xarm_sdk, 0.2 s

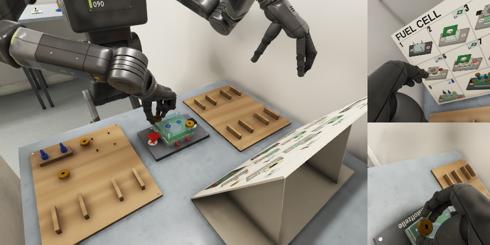R 447 -35 62, 0 1 -100, -48 88 1, 27, tips 15 26 124, 24 68 125, 6 68 125, -10 40 66, -21 40 59. L 618 224 235, 0 0 -100, -94 -33 0, 96, tips 15 12 123, 21 -106 124, 4 -106 125, -13 -107 122, -28 -105 102. Base. Camera 889 -249 446, -63 45 -64, 56 83 3
right.set_servo_cartesian([447.3, -35.2, 62.4, 179.7, 0.2, -151.6])
right.set_gripper_position(239)
right.move_thumb(14.7, 25.7, 124.1)
right.move_index(24.2, 67.8, 125.3)
right.move_middle(6.2, 67.8, 125.4)
right.move_ring(-9.8, 39.9, 65.7)
right.move_little(-21.1, 39.5, 59.4)
left.set_servo_cartesian([618.4, 223.9, 234.8, 179.8, -0.2, -70.4])
left.set_gripper_position(850)
left.move_thumb(15.1, 12.0, 123.1)
left.move_index(21.4, -106.0, 124.1)
left.move_middle(3.9, -106.1, 124.9)
left.move_ring(-13.1, -107.1, 121.6)
left.move_little(-28.0, -104.5, 102.1)
base.move(0.0, 0.0, 0.0)

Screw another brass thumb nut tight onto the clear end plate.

right.set_servo_cartesian([447.4, -33.5, 62.6, 179.9, 0.5, -121.0])
right.set_gripper_position(238)
right.move_thumb(14.0, 25.9, 124.3)
right.move_index(24.2, 67.8, 125.2)
right.move_middle(6.2, 67.4, 124.8)
right.move_ring(-9.8, 39.8, 65.6)
right.move_little(-20.8, 39.5, 59.4)
left.set_servo_cartesian([618.6, 224.6, 234.6, 179.8, -0.2, -70.4])
left.move_thumb(15.2, 11.7, 123.2)
left.move_index(21.3, -106.0, 124.3)
left.move_ring(-13.0, -106.2, 121.5)
left.move_little(-28.2, -104.9, 102.1)
